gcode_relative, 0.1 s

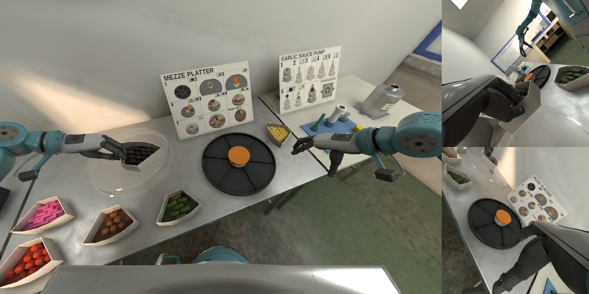R 401 -290 172, 0 0 -100, 73 68 0, 96, tips 15 -12 123, 24 106 124, 7 107 125. L 428 333 164, 17 -38 -91, -27 87 -41, 0, tips 17 -40 124, 25 -54 125, 9 -52 125. Base. Head 0 52. Camera 148 0 566, 62 0 -78, 0 -100 0

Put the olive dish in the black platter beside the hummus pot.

T2 G91 G1 X-0.4 Y-1.6 Z0.2 A-0.1 B0.0 C-0.6 S0.0
